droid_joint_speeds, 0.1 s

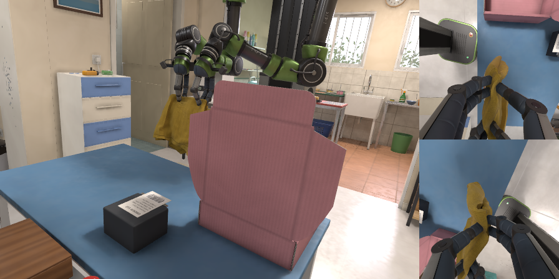R joints -12 -12 124 17 -75 155, 424 -118 1052, 0 0 -100, -79 -61 0, 2, tips 0 -17 144, 12 2 146, -12 2 147. L joints -44 -3 115 -30 -86 -133, 405 -14 1053, 0 -1 -100, 99 15 0, 3, tips 0 18 144, 12 -2 146, -12 -1 146. Torso joints 816. Base. Camera 1047 689 1188, -68 -68 -28, -73 68 8

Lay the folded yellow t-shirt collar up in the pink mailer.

[0.00, 0.00, 0.00, 0.00, 0.00, 0.00, 1.00, 0.000, 0.000, 0.000, 0.000, 0.000, 0.000, 0.000, 0.000, 0.000, 0.00, 0.00, 0.00, 0.00, 0.00, 0.00, 1.00, 0.000, 0.000, 0.000, 0.000, 0.000, 0.000, 0.000, 0.000, 0.000, 0.000, 0.000, 0.000, 0.00]
